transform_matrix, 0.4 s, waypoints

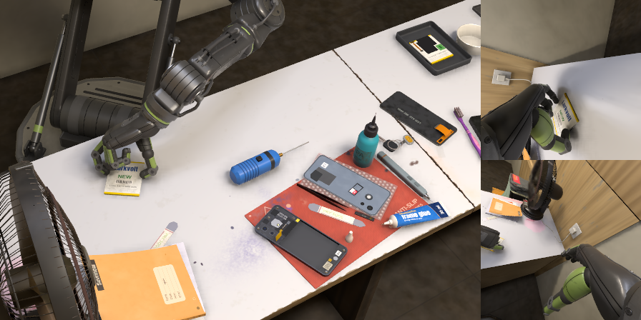R 426 29 302, 0 0 -100, 100 0 0, 96, tips 15 -12 123, 21 106 124, 4 106 125, -13 107 122, -28 104 102. L 523 283 4, 45 10 -89, -20 98 0, 37, tips 14 -11 112, 16 -82 111, 6 -44 65, -9 -40 58, -21 -41 53. Camera 1325 641 1065, -65 -11 -76, -24 97 6
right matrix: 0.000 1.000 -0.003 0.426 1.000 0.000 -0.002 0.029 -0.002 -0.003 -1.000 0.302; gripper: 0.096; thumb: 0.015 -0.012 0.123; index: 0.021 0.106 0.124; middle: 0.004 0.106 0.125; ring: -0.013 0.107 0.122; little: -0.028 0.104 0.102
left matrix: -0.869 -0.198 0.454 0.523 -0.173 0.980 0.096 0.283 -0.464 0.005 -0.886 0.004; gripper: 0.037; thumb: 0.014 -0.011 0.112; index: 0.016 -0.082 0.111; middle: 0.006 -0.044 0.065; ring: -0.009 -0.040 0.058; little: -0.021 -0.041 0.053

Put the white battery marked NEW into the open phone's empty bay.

right matrix: 0.000 1.000 -0.003 0.426 1.000 0.000 -0.002 0.028 -0.002 -0.003 -1.000 0.303
left matrix: -0.868 -0.197 0.455 0.522 -0.173 0.980 0.096 0.284 -0.465 0.005 -0.885 0.020; gripper: 0.022; thumb: 0.016 -0.029 0.108; index: 0.017 -0.065 0.107; middle: 0.006 -0.045 0.063; ring: -0.010 -0.042 0.056; little: -0.021 -0.042 0.051
